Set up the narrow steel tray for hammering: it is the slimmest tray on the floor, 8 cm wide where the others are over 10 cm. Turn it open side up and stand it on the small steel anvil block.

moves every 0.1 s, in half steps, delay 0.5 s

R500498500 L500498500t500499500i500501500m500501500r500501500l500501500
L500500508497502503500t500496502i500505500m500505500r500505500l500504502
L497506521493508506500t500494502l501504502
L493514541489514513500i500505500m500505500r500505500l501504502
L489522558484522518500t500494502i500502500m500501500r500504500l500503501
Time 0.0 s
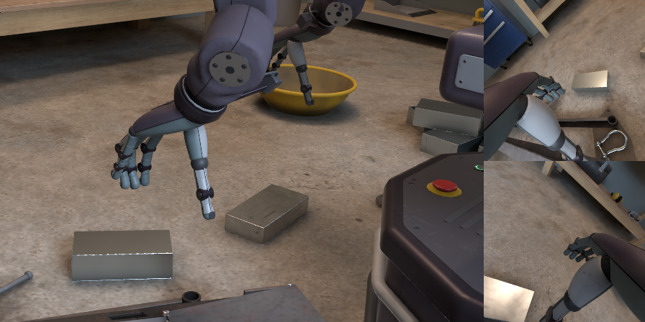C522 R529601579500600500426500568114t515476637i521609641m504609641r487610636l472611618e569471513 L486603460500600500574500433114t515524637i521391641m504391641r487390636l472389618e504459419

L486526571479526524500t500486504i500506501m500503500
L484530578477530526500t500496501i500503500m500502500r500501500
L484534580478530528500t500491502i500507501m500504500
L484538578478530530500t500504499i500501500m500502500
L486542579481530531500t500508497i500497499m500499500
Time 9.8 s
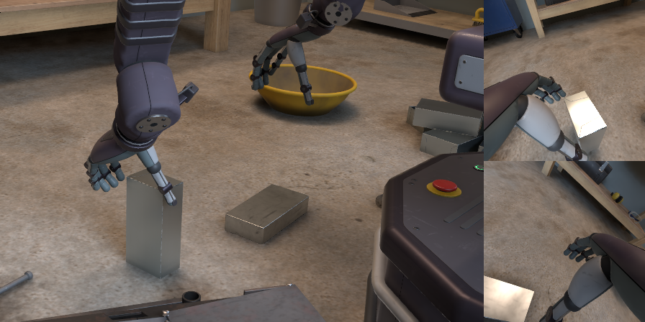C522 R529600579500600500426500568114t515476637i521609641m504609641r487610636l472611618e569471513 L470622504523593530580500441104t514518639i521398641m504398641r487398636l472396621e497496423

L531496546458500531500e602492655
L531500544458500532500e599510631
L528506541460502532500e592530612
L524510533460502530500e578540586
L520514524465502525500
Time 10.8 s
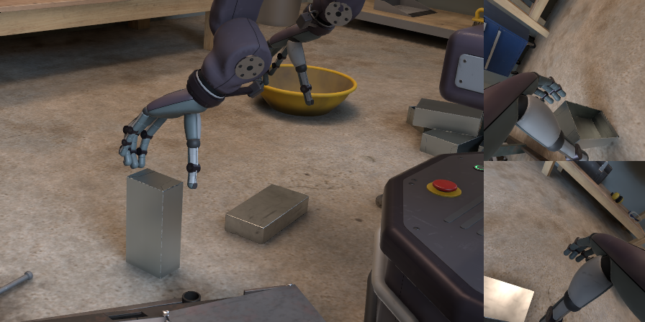C522 R529601579500600500426500568114t515476637i521609641m504609641r487610636l472611618e569471513 L478619515482595476581500441104t515518639i521398641m504398641r487398636l472396621e525483480

hold
hold
L503510503493500506500
L504524507486500511500
L506544509477498518500
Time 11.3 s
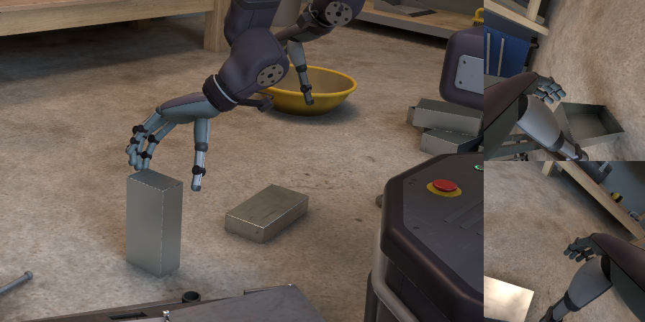C522 R529600579500600500426500568114t515476637i521609641m504609641r487610636l472611618e569471513 L479621516473589463581499441104t515518639i521398641m504398641r487398636l472396621e530488485

L503558505472498521500t500498500r500503500l500502500
L499568494470498521500t501493502i500503500m500502500
L492568483472500521500t500496500i500504500m500504500r500504500l500504500
L489558478479500517500t500489500i500512500m500512500r500512500l500511500
L489542480486500511500t500491499i500512500m500512500r500512500l500511500
L490522486t500491500i500512500m500512500r500512500l500510499
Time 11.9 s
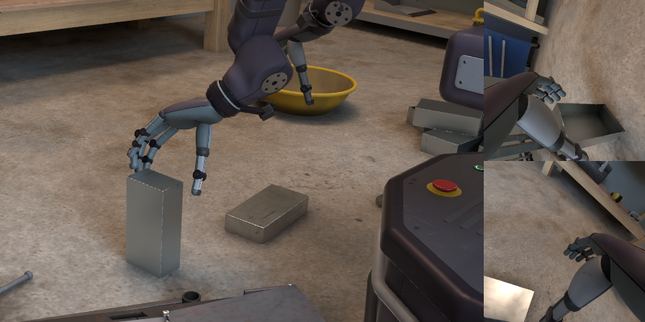C522 R529600579500600500426500568114t515476637i521609641m504609641r487610636l472611618e569471513 L480624517469585458581500441104t515518639i521398641m504398641r487398636l472396621e532494487

Lt500499501i500501500m500500499r500501500l500503500
Lt501484502i500507500m500502499r501502500
Lt502467500i500513499m500505499r501504499
Lt502462498i500518498m500509499
hold
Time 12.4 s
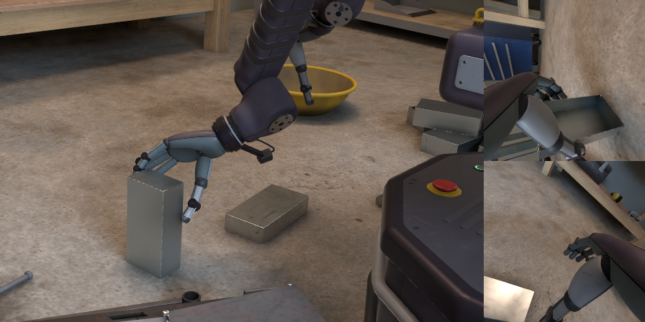C522 R529600579500600500426500567114t515476637i521609641m504609641r487610636l472611618e569471513 L478636514460572443581500442081t515506640i521410641m504410641r487410636l473408621e538515488

L500488498t502462496i499521497m500511498r500506500l500502500
L500466498502500500500
L498440500509500494500m500511499
L499416502522500487500t499463497
L508410506530500479500
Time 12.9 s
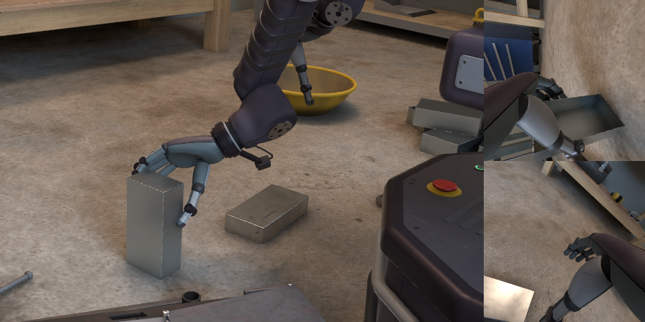C522 R529601579500600500426500568114t515476637i521609641m504609641r487610636l472611618e569471513 L477637513459571442581500442076t515503641i521412641m504411640r487411636l473411621e538517487

L520416514537498475500
L535430527539498472500
L548446536539496472500t498463496i500521497l500502500
L556460546538498470500
L559474550539498472500e493450487
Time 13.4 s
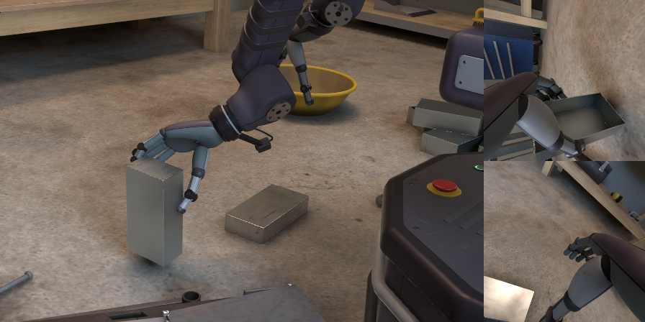C522 R529601579500600500426500567114t515476637i521609641m504609641r487610636l472611618e569471513 L477629513462576447581500442076t517503641i520412641m504412640r487412636l472412621e536507488

L560488552541498472500t497463497e494470491
L560498552541498472500
L559504550541498472500
L561510549541498472500
L561514549541498472500
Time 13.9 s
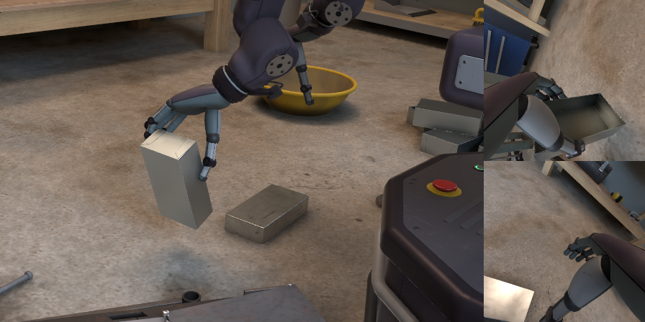C522 R529601579500600500426500568114t515476637i521609641m504609641r487610636l472611618e569471513 L486618521479593470582500443076t517503640i520412641m504412640r487412636l472412621e531484485

L561518551541498472500
L561522551541498472500
L561524551541498472500
L561526551541498474500
L560528554543498473500
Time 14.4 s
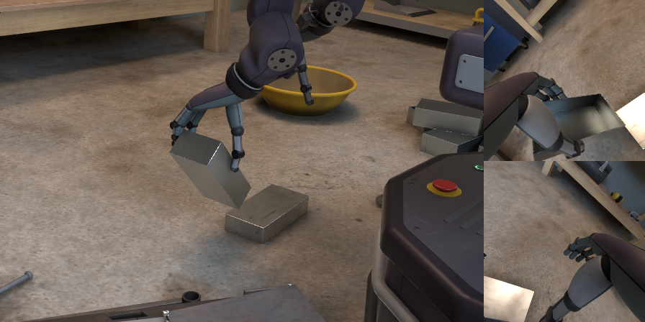C522 R529600579500600500426500567114t515476637i521609641m504609641r487610636l472611618e569471513 L499619532498600497583500444076t515503640i520412640m504412640r487412636l472412621e529480482

L558534552543496473500
L555538549543496473500
L546544538543496473500
L534552529543498473500
L520556516540498476500
